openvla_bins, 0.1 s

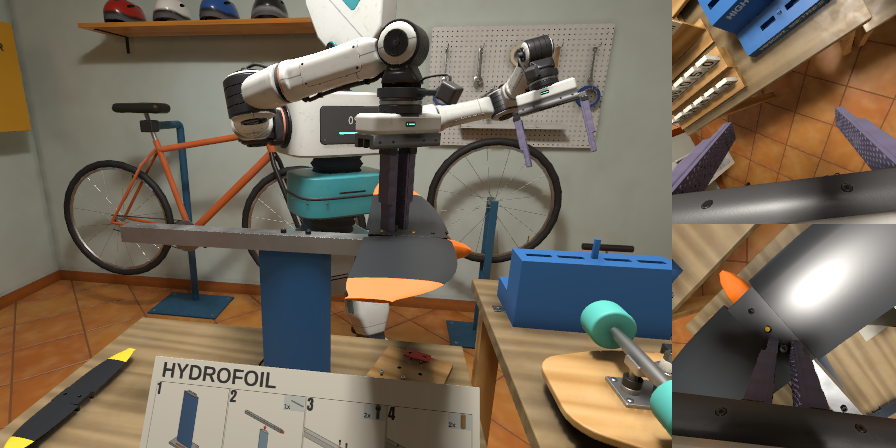R 93 -3 649, -1 96 28, -85 14 -51, 16. L 542 -168 993, 22 98 0, -81 18 55, 128. Base. Camera 588, 1 -96 -27

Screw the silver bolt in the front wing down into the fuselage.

128 128 128 129 85 115 33 128 128 128 128 128 128 255 128 128 128
